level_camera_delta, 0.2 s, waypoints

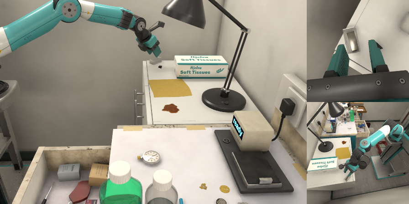R 16 446 1250, 44 80 40, 67 0 -74, 39. Camera 1318, 1 51 86, 100 -3 0

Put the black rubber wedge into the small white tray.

R506503454503473498507
